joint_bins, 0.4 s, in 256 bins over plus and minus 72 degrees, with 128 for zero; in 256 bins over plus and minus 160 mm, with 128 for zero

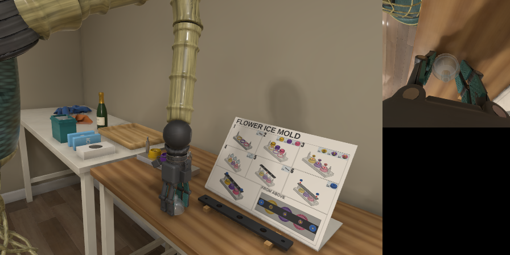R joints 118 13 -21 131 -43 19 -57, 426 -419 22, 1 0 -100, 98 -21 1, 56. Torso joints 824. Base. Camera -172 -769 451, 86 44 -25, 47 -88 6

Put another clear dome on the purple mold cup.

132 128 128 130 127 126 128 114 128 128 128 128
